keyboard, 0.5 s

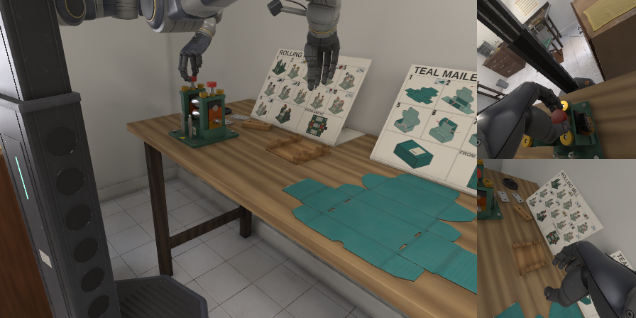R 183 164 833, 0 100 0, 27 0 96, 44, tips 15 17 124, 22 76 126, 4 76 126, -13 76 121, -27 78 109. L -161 213 1163, -1 100 0, 54 0 84, 24, tips 22 -27 124, 24 -64 124, 6 -68 126, -10 -43 56, -22 -42 51. Base. Camera 411, 0 41 91, 100 0 0

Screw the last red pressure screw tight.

R> d1 L> d1 z15 thumb -4 7 0 index -1 -10 2 middle 0 -4 0 ring 0 3 8 little 0 2 4
